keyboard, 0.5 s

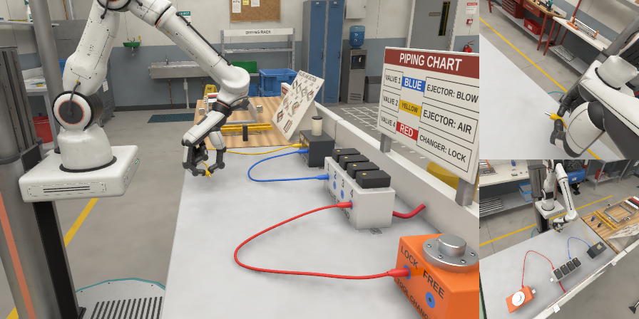R -110 405 994, 11 99 -11, -94 6 -33, 0, tips 25 52 154, 27 80 156, 9 64 89, -14 60 80, -31 60 72. Base. Camera 460, -1 34 94, 100 3 0

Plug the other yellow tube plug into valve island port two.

> d64 r15 s34 q19 l2
